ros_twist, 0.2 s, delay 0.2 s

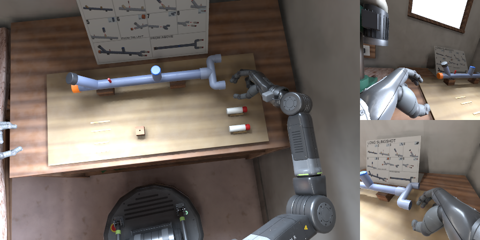R 516 -435 78, 9 64 -77, 99 -11 2, 38, tips 15 20 124, 23 73 125, 6 73 125, -10 40 65, -21 39 59. L 479 307 110, 21 -79 -57, -94 -1 -34, 57, tips 15 -11 124, 24 -83 126, 7 -83 125, -10 -40 66, -21 -39 59. Base. Camera 247 -180 1019, 20 -5 -98, -19 -98 1

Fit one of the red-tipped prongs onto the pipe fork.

right_twist: {linear: {x: -0.066, y: -0.003, z: -0.008}, angular: {x: -0.70, y: 0.05, z: 0.01}}
right_gripper: {position: 0.040}
right_thumb: {thumb_x: 0.000, thumb_y: -0.013, thumb_z: 0.000}
right_index: {index_x: -0.001, index_y: 0.009, index_z: 0.001}
right_middle: {middle_x: 0.000, middle_y: 0.005, middle_z: 0.000}
right_ring: {ring_x: 0.000, ring_y: 0.000, ring_z: 0.007}
right_little: {little_x: 0.000, little_y: 0.000, little_z: 0.000}
left_twist: {linear: {x: 0.000, y: 0.000, z: 0.000}, angular: {x: 0.00, y: 0.00, z: 0.00}}
left_gripper: {position: 0.057}
left_thumb: {thumb_x: 0.000, thumb_y: 0.000, thumb_z: 0.000}
left_index: {index_x: 0.000, index_y: 0.000, index_z: 0.000}
left_middle: {middle_x: 0.000, middle_y: 0.000, middle_z: 0.000}
left_ring: {ring_x: 0.000, ring_y: 0.000, ring_z: 0.000}
left_little: {little_x: 0.000, little_y: 0.000, little_z: 0.000}
cmd_vel: {linear: {x: 0.000, y: 0.000}, angular: {z: 0.00}}
